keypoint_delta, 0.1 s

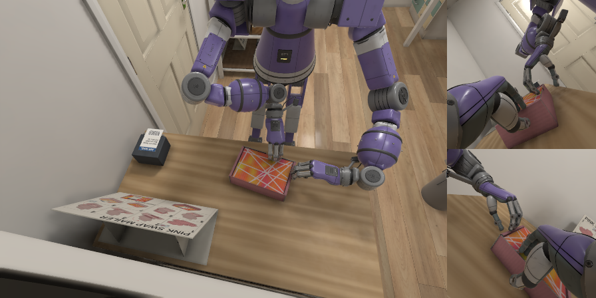R 134 759 449, -1 97 -22, -6 -22 -97, 50, tips 16 14 124, 21 78 125, 5 80 125, -13 78 122. L 200 763 354, -67 73 15, 71 69 -17, 21, tips 15 -29 125, 21 -64 125, 4 -66 126, -13 -65 122. Base. Camera 828, -8 84 53, 100 10 0

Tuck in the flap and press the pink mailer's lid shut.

R493472498499495479504505521t499512500i500489500m499487500r500489500 L490475498527517496502506498t500510500i500490500m500501498r500490500 B500500500
